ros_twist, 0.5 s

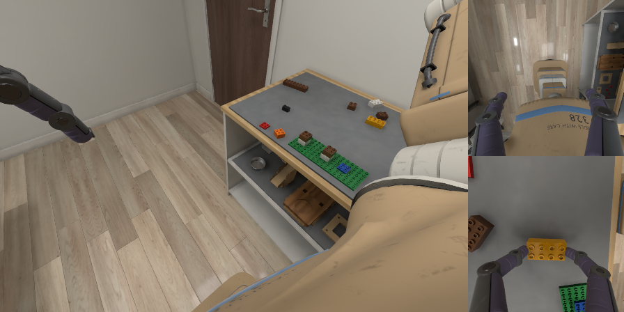R -13 -631 49, 0 0 -100, 21 98 0, 56, tips 0 -36 146, 0 37 146. L 278 51 399, 0 0 -100, 0 -100 0, 126, tips 0 75 146, 0 -74 147. Base. Head -38 48. Camera 85 -52 512, 53 -41 -74, -62 -79 0

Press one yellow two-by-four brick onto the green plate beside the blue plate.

right_twist: {linear: {x: 0.204, y: 0.081, z: 0.012}, angular: {x: 0.00, y: 0.00, z: 0.29}}
right_gripper: {position: 0.041}
right_thumb: {thumb_x: 0.000, thumb_y: 0.000, thumb_z: 0.000}
right_index: {index_x: 0.000, index_y: 0.000, index_z: 0.000}
left_twist: {linear: {x: 0.001, y: 0.000, z: 0.000}, angular: {x: 0.00, y: 0.00, z: 0.00}}
left_gripper: {position: 0.126}
left_thumb: {thumb_x: 0.000, thumb_y: 0.000, thumb_z: 0.000}
left_index: {index_x: 0.000, index_y: 0.000, index_z: 0.000}
cmd_vel: {linear: {x: 0.000, y: 0.000}, angular: {z: 0.000}}
head: {pan: 0.00, tilt: 0.00}
